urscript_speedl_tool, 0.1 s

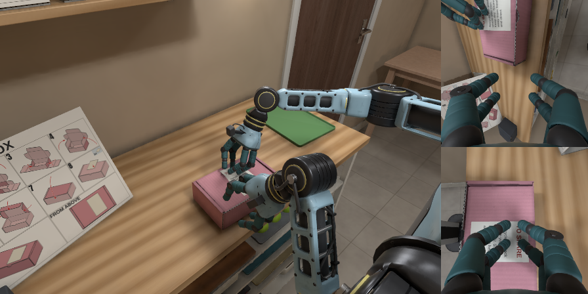R 39 564 631, -39 87 -30, -61 -1 79, 10, tips 19 -13 131, 19 13 131, -19 13 132, -19 -15 132. L 51 505 433, -45 81 38, 51 58 -64, 50, tips 19 33 131, 19 -33 131, -19 -33 131, -19 33 131. Base. Camera 659, 0 61 79, 100 -1 0

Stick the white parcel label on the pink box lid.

speedl(in_tool([0.008, 0.010, -0.044, 0.04, -0.20, 0.02]), a=5) # right
rq_move(206) # right
set_thumb([0.000, 0.000, 0.000]) # right
set_index([0.000, 0.000, 0.000]) # right
set_middle([0.000, 0.009, -0.009]) # right
set_ring([0.000, -0.013, -0.008]) # right
speedl(in_tool([0.000, -0.006, 0.009, 0.00, 0.00, 0.00]), a=5) # left
rq_move(141) # left
set_thumb([0.000, 0.000, 0.000]) # left
set_index([0.000, 0.000, 0.000]) # left
set_middle([0.000, 0.000, 0.000]) # left
set_ring([0.000, 0.000, 0.000]) # left
set_base([0.000, 0.000, 0.00])
